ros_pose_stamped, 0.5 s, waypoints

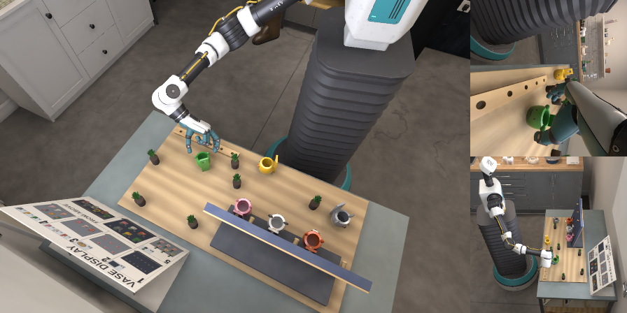R 399 -499 70, 57 16 -81, -27 96 0, 75, tips 15 2 124, 23 91 125, 7 93 125, -10 40 66, -21 39 59. Base. Camera 885 -269 914, -49 -11 -86, -21 98 -1
pose: {position: {x: 0.3991, y: -0.4992, z: 0.0704}, orientation: {x: -0.129, y: 0.942, z: 0.042, w: 0.306}}
gripper: {position: 0.0747}
thumb: {thumb_x: 0.0154, thumb_y: 0.0021, thumb_z: 0.1243}
index: {index_x: 0.0232, index_y: 0.0908, index_z: 0.1249}
middle: {middle_x: 0.0065, middle_y: 0.0927, middle_z: 0.1252}
ring: {ring_x: -0.0096, ring_y: 0.0402, ring_z: 0.0658}
little: {little_x: -0.0214, little_y: 0.0387, little_z: 0.0595}
base: {forward: 0.0000, left: 0.0000, turn_left: 0.000}

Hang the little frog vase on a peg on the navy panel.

pose: {position: {x: 0.4201, y: -0.4922, z: 0.0412}, orientation: {x: -0.129, y: 0.942, z: 0.043, w: 0.306}}
gripper: {position: 0.0549}
thumb: {thumb_x: 0.0154, thumb_y: 0.0116, thumb_z: 0.1243}
index: {index_x: 0.0235, index_y: 0.0781, index_z: 0.1250}
middle: {middle_x: 0.0065, middle_y: 0.0828, middle_z: 0.1252}
ring: {ring_x: -0.0096, ring_y: 0.0403, ring_z: 0.0653}
little: {little_x: -0.0212, little_y: 0.0387, little_z: 0.0595}
